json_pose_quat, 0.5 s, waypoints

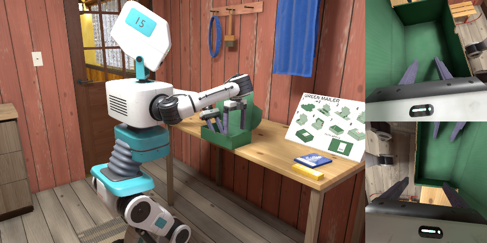R 534 -155 866, 1 0 -100, 100 -5 1, 116. L 585 10 779, -2 -59 -81, -100 4 0, 55. Base. Camera -591 -1115 1357, 60 75 -29, 78 -63 -1
{"right": {"position": [0.534, -0.155, 0.866], "rotation": [0.001, 0.725, 0.689, 0.002], "gripper": 0.116}, "left": {"position": [0.585, 0.010, 0.779], "rotation": [0.222, 0.659, -0.685, 0.216], "gripper": 0.055}, "base": [0.000, 0.000, 0.000]}

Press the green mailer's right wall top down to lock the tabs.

{"right": {"position": [0.535, -0.168, 0.836], "rotation": [0.000, 0.725, 0.688, -0.001]}, "left": {"position": [0.581, 0.013, 0.759], "rotation": [0.217, 0.658, -0.691, 0.203]}}
